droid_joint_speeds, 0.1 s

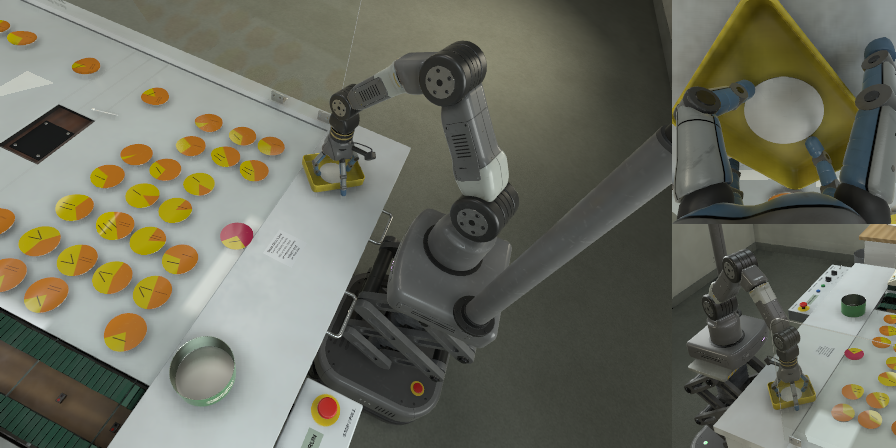R joints 19 34 107 -1 39 -60, 378 -124 17, -1 0 -100, 75 67 -1, 70, tips 0 -42 123, 84 0 118, 0 41 123, -83 0 118. Torso joints 136. Camera 201 601 803, 10 -58 -81, -91 -39 17

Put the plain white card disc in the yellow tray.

[0.00, -0.16, -0.07, 0.00, 0.23, -0.01, 0.43, 0.000, 0.000, 0.000, 0.025, 0.000, -0.016, 0.000, 0.000, 0.000, -0.027, 0.000, -0.021, 0.000]
